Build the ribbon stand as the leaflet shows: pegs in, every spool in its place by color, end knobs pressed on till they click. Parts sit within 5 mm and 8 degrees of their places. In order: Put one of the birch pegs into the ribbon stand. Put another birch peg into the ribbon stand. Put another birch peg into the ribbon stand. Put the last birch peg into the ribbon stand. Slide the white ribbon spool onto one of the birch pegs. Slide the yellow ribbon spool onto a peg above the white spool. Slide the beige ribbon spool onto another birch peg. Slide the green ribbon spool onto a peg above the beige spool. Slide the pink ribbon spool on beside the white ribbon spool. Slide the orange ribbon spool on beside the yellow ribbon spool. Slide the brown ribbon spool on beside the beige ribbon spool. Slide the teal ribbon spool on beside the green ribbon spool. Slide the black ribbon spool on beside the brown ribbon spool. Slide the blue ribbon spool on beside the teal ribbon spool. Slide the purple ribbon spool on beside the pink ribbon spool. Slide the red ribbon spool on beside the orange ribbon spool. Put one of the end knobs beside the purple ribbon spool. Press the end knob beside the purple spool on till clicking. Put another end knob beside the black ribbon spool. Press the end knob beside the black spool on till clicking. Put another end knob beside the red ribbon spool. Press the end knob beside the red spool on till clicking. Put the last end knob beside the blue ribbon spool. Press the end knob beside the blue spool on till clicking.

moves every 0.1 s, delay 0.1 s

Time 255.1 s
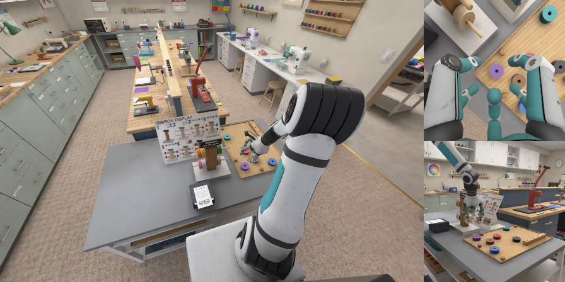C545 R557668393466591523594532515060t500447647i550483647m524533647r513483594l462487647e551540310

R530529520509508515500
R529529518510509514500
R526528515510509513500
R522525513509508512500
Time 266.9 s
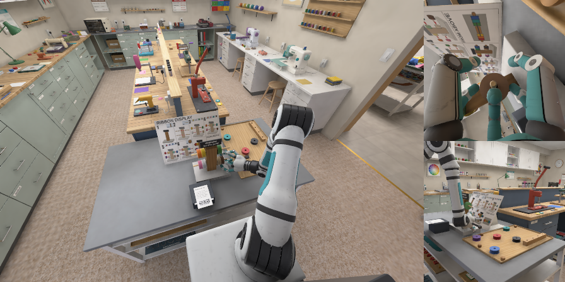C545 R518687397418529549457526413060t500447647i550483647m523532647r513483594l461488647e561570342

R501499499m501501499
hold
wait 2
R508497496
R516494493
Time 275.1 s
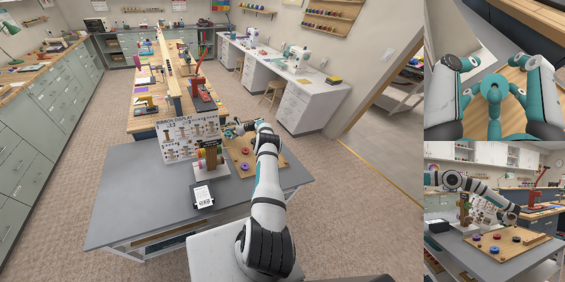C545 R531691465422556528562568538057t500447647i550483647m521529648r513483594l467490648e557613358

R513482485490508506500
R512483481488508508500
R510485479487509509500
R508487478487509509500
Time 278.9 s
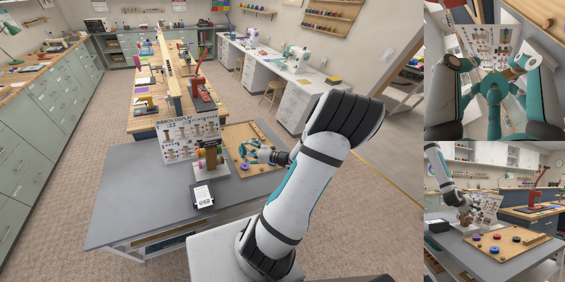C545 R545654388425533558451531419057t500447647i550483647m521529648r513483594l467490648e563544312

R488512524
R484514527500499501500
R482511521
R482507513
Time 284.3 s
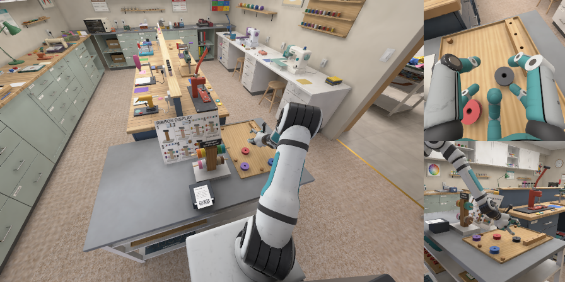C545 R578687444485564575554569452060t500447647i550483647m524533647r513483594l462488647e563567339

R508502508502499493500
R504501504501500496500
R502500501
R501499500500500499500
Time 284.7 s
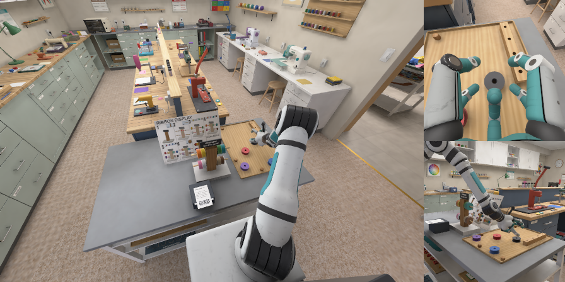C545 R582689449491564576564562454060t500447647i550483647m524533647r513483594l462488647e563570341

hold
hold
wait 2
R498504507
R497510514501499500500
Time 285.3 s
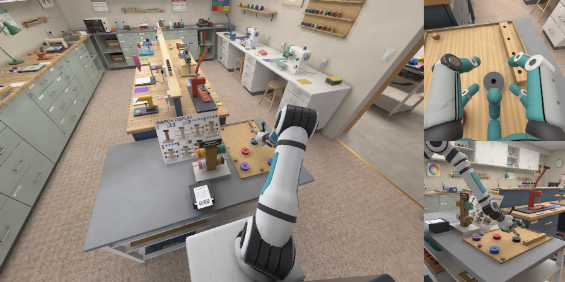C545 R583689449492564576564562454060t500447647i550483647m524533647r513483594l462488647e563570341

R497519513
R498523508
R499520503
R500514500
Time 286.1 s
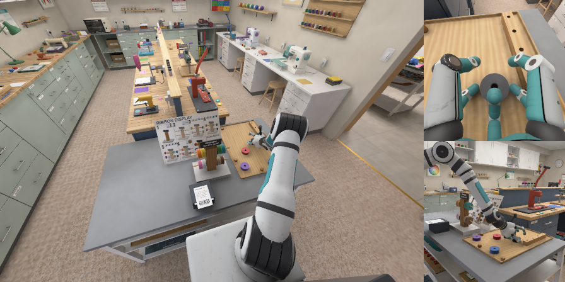C545 R581702455491564576564562455060t500447647i550483647m524533647r513483594l462488647e564582347

Rm498497501l503501501
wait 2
Rm497496500l504501500
Rm497496499l505501500
Rm497495499l505501499
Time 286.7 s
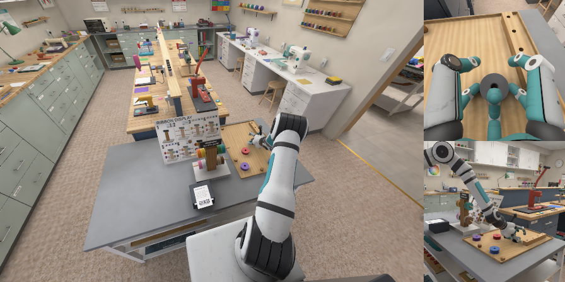C545 R582702455491564576564562455058t500447647i550483647m521530648r513483594l465489648e564582347

Rm496495498l506502499
Rm496495498l506503498
Rm495495498l506504498
Rl506505498
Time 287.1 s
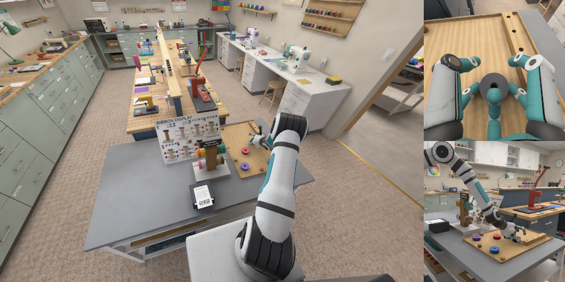C545 R582702455491564576564562455057t500447647i550483647m521528647r513483594l466488648e564582347

Rm494496498l505506498
Rm493497498
R500498499
R500491499
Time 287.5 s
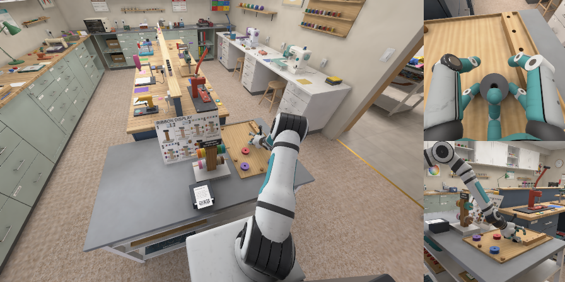C545 R582702455491564576564562455057t500447647i550483647m521529648r513483594l466490648e564582347

R500483499
R499480499
R499483499
R500489499
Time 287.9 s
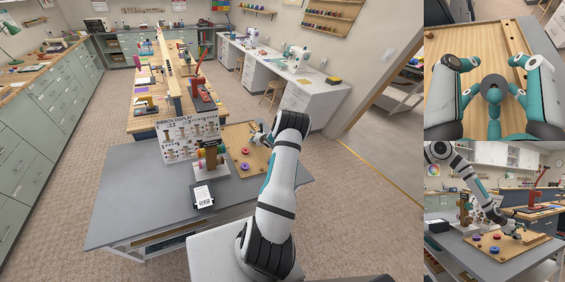C545 R582695455491564577564562455057t500447647i550483647m520529648r513483594l465490648e564578346

hold
R500499499
hold
R499498498
R498491496499501502500
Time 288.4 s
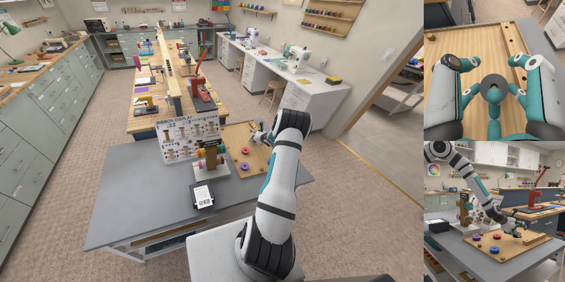C545 R582694455491564576564562455057t500447647i550483647m520529648r513483594l465490648e563576345

R496484493499502504500
R492484486498502508500
R489489480496503512500
R487492477494504515500
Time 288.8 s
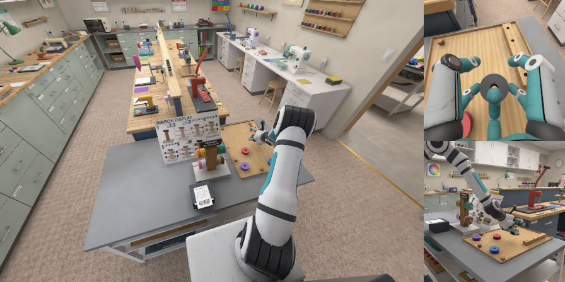C545 R579688450487565575557566452057t500447647i550483647m520529648r513483594l465490648e563571342

R485494476494504516500
R485496475494504517500
R486497474493504517500
R486497475493504516500
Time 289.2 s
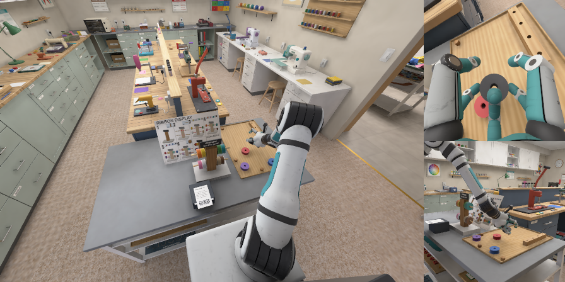C545 R573687441478567571539573444057t500447647i550483647m520529648r513483594l465490648e563565338

R486496476493504516500
R486496476492504516500
R486496476492503516500
R486497475492503515500
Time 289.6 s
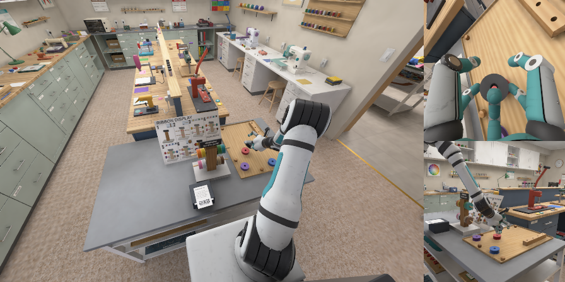C545 R566685429464568564514572432057t500447647i550483647m520529648r513483594l465490648e563561334

R487496476491503515500
R486496477491503516500
R486496477491503516500
R487496477491503515500
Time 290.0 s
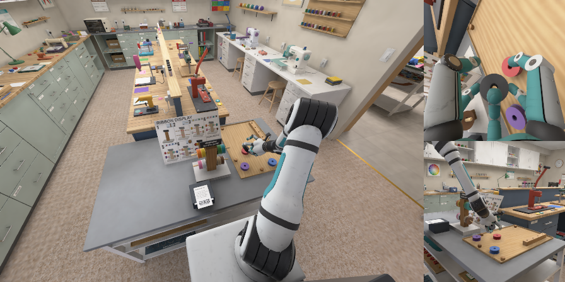C545 R560684419452566558494564423057t500447647i550483647m520529648r513483594l465490648e564559331

R487495477490503515500
R487495478490503515500
R487496478490502515500
R487496478490502514500
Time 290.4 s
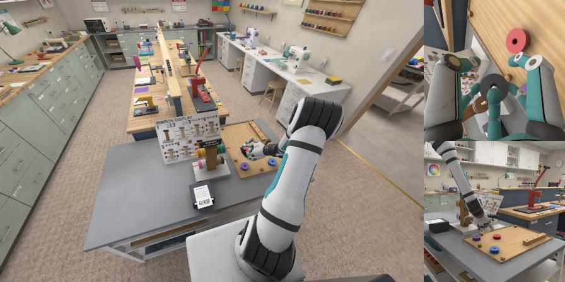C545 R554682409440561551477548415057t500447647i550483647m520529648r513483594l465490648e566558329

R487495478490502514500
R487495477490502515500
R488495478489502515500
R489495479490502513500
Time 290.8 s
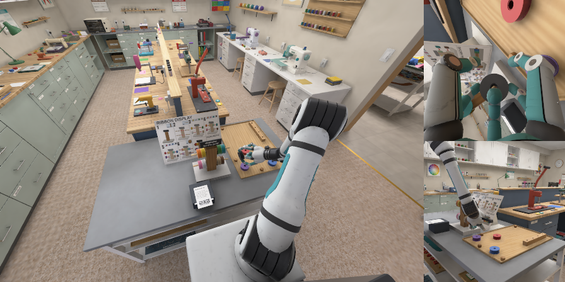C545 R548680400429554545465528411057t500447647i550483647m520529648r513483594l465490648e567558328

R490495481491502512500
R492496486493501509500
R495497491496501506500
R497498495498500503500
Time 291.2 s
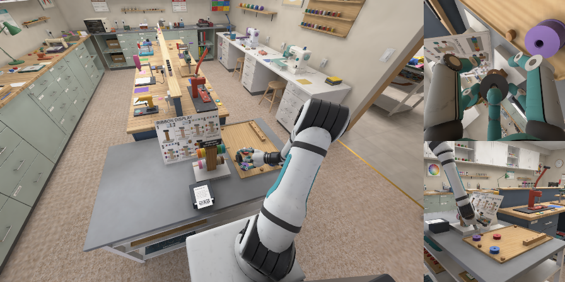C545 R544679393422548540460511409057t500447647i550483647m520529648r513483594l465490648e569558328

R499499497499500502500
R499499498
hold
hold
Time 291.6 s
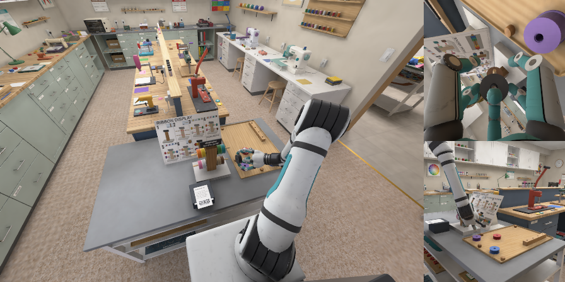C545 R543678392421546540459509409057t500447647i550483647m520529648r513483594l465490648e569558328

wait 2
R497505505
R494511512
R490517517500500501500
R486519519
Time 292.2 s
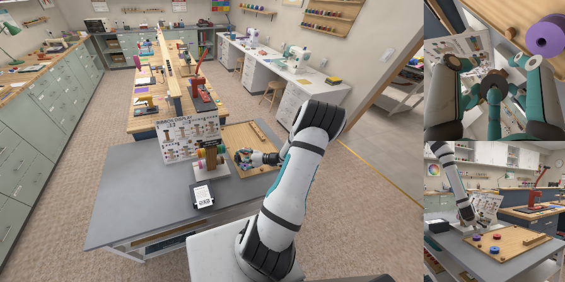C545 R542681395421546540459509409057t500447647i550483647m520529648r513483594l465490648e569561331

R484514514
R485507505500501500500
R487502499
R488500497
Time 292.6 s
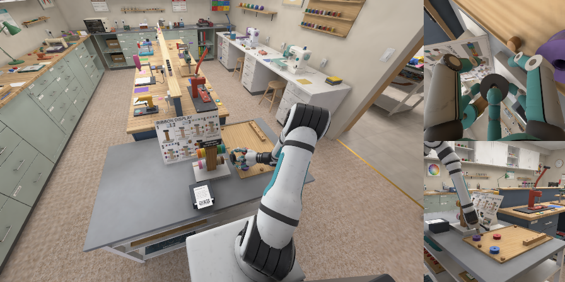C545 R535687401420546540459508409057t500447647i550483647m520529648r513483594l465490648e567566337

R489499496
R489499496
R486498495
R483498495
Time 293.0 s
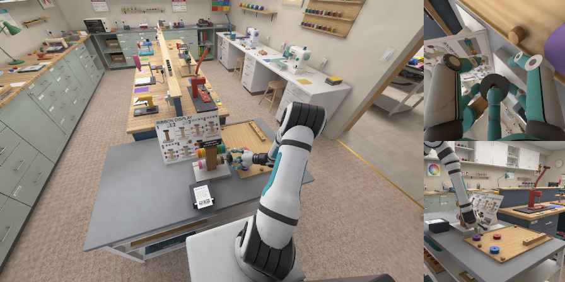C545 R530688400421546540459508409057t500447647i550483647m520529648r513483594l465490648e564565337

R484498495
R488499496
R494499497
R498499498
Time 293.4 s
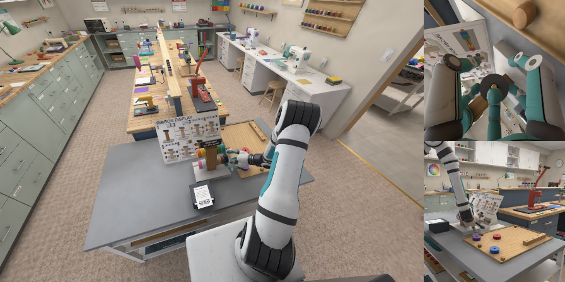C545 R524687398421546540459508409057t500447647i550483647m520529648r513483594l465490648e560564338

hold
hold
Rm502503500l497499500
Rl496499500
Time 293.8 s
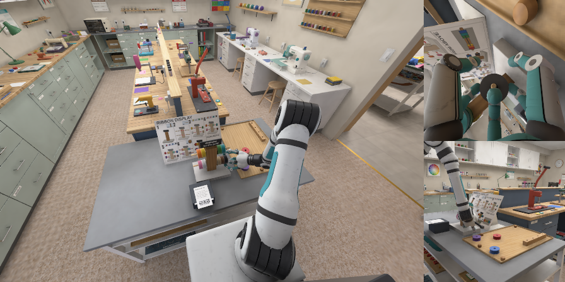C545 R523687398421546540459508409057t500447647i550483647m520529648r513483594l465490648e560564338

Rl496499500
Rm502503500l498499500
Rm502501500
Rm501501499l500499499
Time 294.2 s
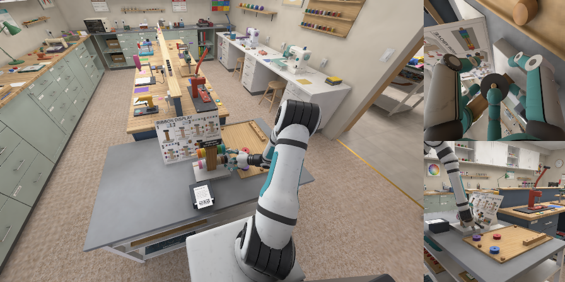C545 R523687398421546540459508409060t500447647i550483647m522532648r513483594l461489648e560564338

Rm501500499l500499499
hold
hold
R508498500
R517496500
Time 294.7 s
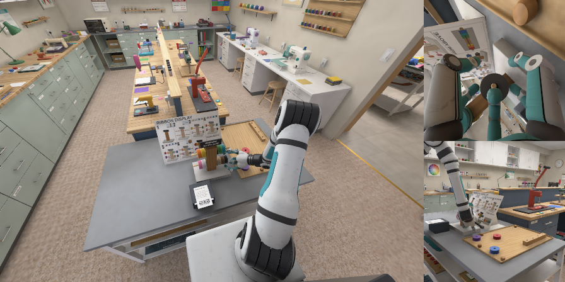C545 R524687398421546540459508409061t500447647i550483647m524533647r513483594l461488647e560564338

R521493502501500499500
R521490504502499498500
R523488505505499494500
R524486506508499490500
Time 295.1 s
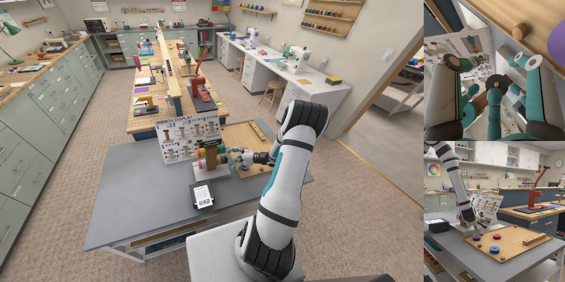C545 R533684399422547541460511409061t500447647i550483647m524533647r513483594l461488647e564563335

R524489505510500487500
R523494503510500486500
R523497501510499485500
R523499500510499485500
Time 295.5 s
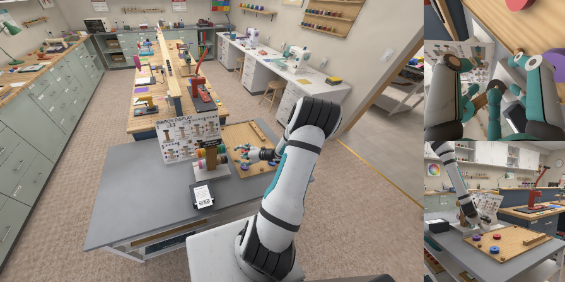C545 R544681402431555548464532412061t500447647i550483647m524533647r513483594l461488647e565557330

R522500500510499484500
R522501499509499484500
R523501498509499484500
R523502499509499484500
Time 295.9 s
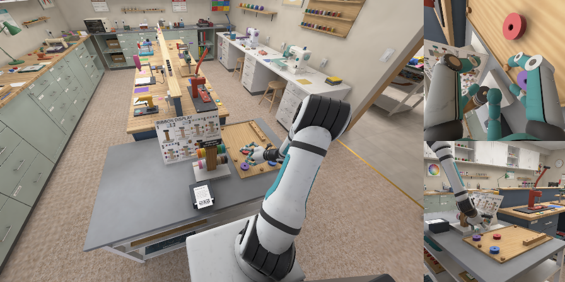C545 R554682402444562555476552418061t500447647i550483647m524533647r513483594l461488647e565554325

R523502499508499484500
R524502498508499484500
R524502498508499484500
R524503498507499484500
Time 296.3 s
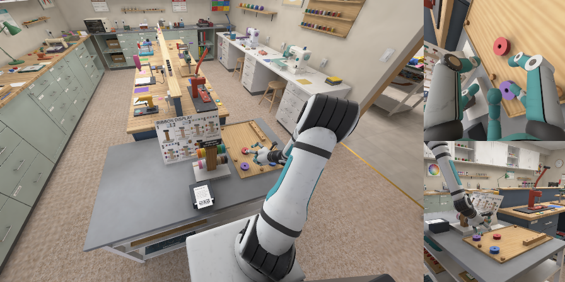C545 R564683402457566562490564424061t500447647i550483647m524533647r513483594l461488647e566552322

R524503498506498484500
R525502498506498483500
R525502498506498483500
R526502497506498483500
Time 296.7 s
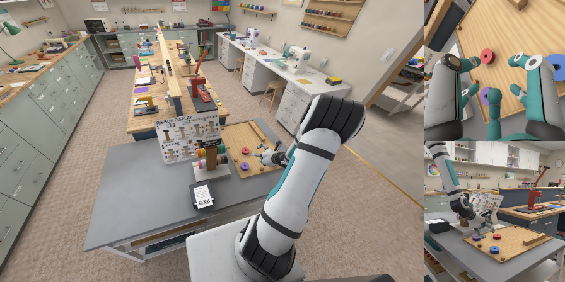C545 R576685402474568568512572432061t500447647i550483647m524533647r513483594l461488647e567551321

R526503497506498483500
R526503497505497483500
R526503497504497482500
R526504497504498482500
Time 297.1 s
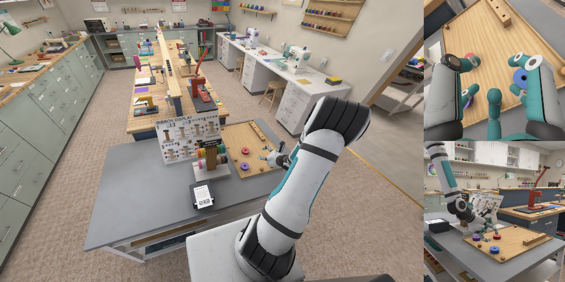C545 R588686401488568573533572439061t500447647i550483647m524533647r513483594l461488647e570552320

R524506497504498483500
R522506497503498485500
R516505497502498489500
R510504498501499493500
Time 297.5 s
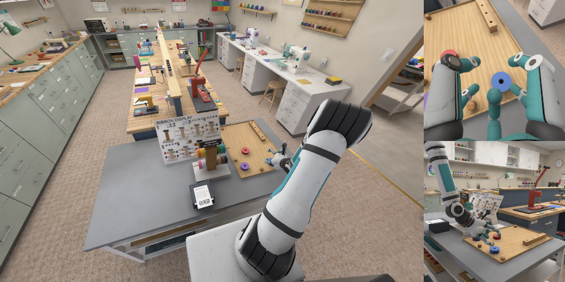C545 R599689400501565576551565443061t500447647i550483647m524533647r513483594l461488647e573554320

R505502499501500496500
R502500499501500498500
R500500499500500499500
hold
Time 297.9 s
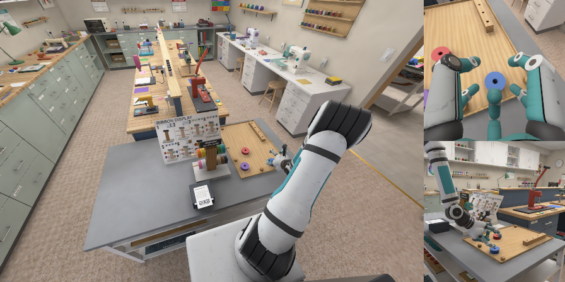C545 R601690400504564576555562444061t500447647i550483647m524533647r513483594l461488647e574556321

hold
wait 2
R501503507
R502509514501500499500
R502518513
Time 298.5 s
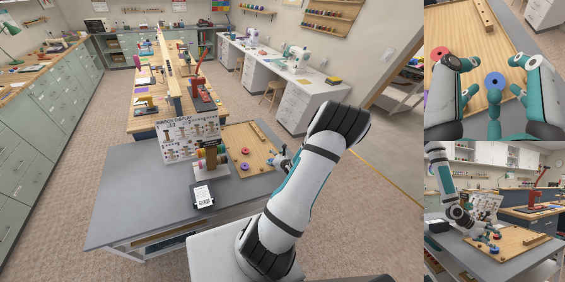C545 R602691401504565576555562444061t500447647i550483647m524533647r513483594l461488647e574556322

R501523507
R500520503
R500513500
R500507498
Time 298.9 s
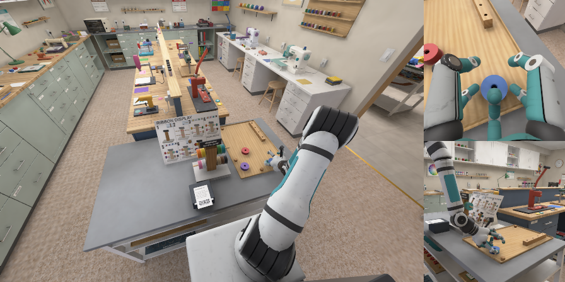C545 R602700405505564577556562445061t500447647i550483647m524533647r513483594l461488647e577564328

hold
hold
hold
Rm498498501l503501501
R499499500
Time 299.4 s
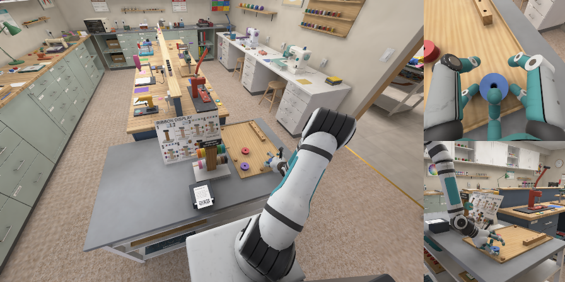C545 R602702405505564577556562445061t500447647i550483647m524533647r513483594l461488647e578566329

Rm498497501l504501500
Rm498496500l505501500
Rm497496499l505501499
Rm497496499l505501499
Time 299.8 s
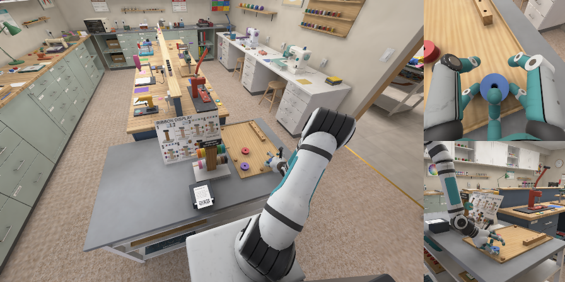C545 R602702405505564577556562445058t500447647i550483647m522530648r513483594l466489648e578566329

Rm496495499l506502499
Rl506503498
Rm496495498l506503498
Rm495495498l506504498
